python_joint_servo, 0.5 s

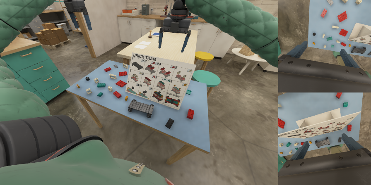R joints 95 15 -69 99 -82 111 -93, 670 118 352, 0 0 -100, 0 -100 0, 110. L joints 132 82 -104 97 100 -116 17, 610 676 409, 0 0 -100, 0 -100 0, 110. Torso joints 557. Base. Head 27 45. Camera 136 38 537, 62 32 -72, 45 -89 0
right.servo_j([1.654, 0.255, -1.206, 1.736, -1.427, 1.934, -1.619])
right.gripper.move(0.110)
left.servo_j([2.305, 1.424, -1.819, 1.700, 1.741, -2.024, 0.301])
left.gripper.move(0.110)
torso.move(0.557)
base.move(0.000, 0.000, 0.000)
head.move(0.466, 0.788)

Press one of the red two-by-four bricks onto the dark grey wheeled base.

left.servo_j([2.305, 1.424, -1.819, 1.700, 1.742, -2.024, 0.302])
base.move(-0.033, 0.076, -0.002)
